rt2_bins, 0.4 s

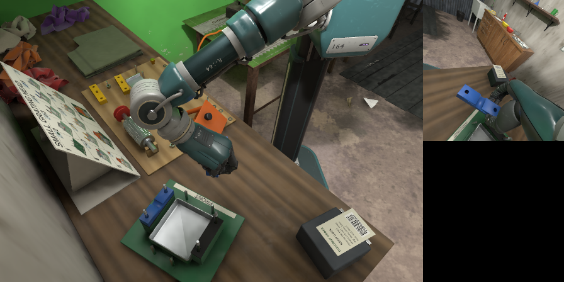R 456 -412 1014, -7 2 -100, 30 95 0, 23, tips 15 28 124, 24 66 125, 7 66 125, -10 43 56, -22 42 51. Base. Camera 838 -439 1556, -64 4 -77, 8 100 -2

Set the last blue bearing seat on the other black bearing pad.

0 209 101 103 128 131 84 234 128 128 128 128 128 128 128 128 128 128 128 128 128 128 128 128 128 128
